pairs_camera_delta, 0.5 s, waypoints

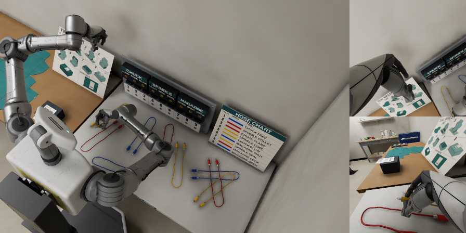R -443 50 1903, -55 74 39, -61 -67 42, 3, tips 17 33 122, 20 56 123, 7 49 68, -11 46 60. L -369 -342 1601, -8 54 84, -52 69 -50, 11, tips 16 -31 122, 18 -70 124, 7 -47 80, -10 -44 72. Base. Camera 1715, 8 -54 -84

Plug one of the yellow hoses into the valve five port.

R: position x=+60 y=-36 z=-44 rotation rx=-12.0 ry=+18.5 rz=+21.4 grip=-2 thumb thumb_x=+1 thumb_y=+14 thumb_z=-4 index index_x=+1 index_y=-11 index_z=-7 middle middle_x=+0 middle_y=-1 middle_z=+1 ring ring_x=+0 ring_y=+0 ring_z=+0 | L: position x=+1 y=+0 z=+0 rotation rx=+0.1 ry=+0.0 rz=+0.0 grip=-1 thumb thumb_x=+0 thumb_y=+0 thumb_z=+0 index index_x=+0 index_y=+0 index_z=+0 middle middle_x=+0 middle_y=+0 middle_z=+0 ring ring_x=+0 ring_y=+1 ring_z=-1 | base forward=+1 left=+1 turn_left=+0.0
